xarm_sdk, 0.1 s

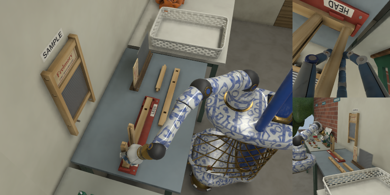R 562 498 139, 64 -7 -77, 16 99 4, 18, tips 0 -33 151, 13 3 147, -1 5 144. Base. Camera 304 958 1291, 18 -57 -80, -96 -28 -1
arm.set_servo_cartesian([561.7, 498.4, 138.7, 177.1, 39.7, 168.8])
arm.set_gripper_position(110)
arm.move_thumb(0.0, -33.3, 150.7)
arm.move_index(13.0, 2.8, 147.4)
arm.move_middle(-1.3, 4.8, 144.5)
base.move(0.0, 0.0, 0.0)

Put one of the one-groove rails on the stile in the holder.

arm.set_servo_cartesian([561.0, 498.2, 138.8, 177.0, 39.7, 168.7])
arm.set_gripper_position(19)
arm.move_thumb(0.0, -22.4, 148.0)
arm.move_index(9.2, -4.0, 143.9)
arm.move_middle(-3.4, 1.6, 144.0)
base.move(0.0, 0.1, 0.0)
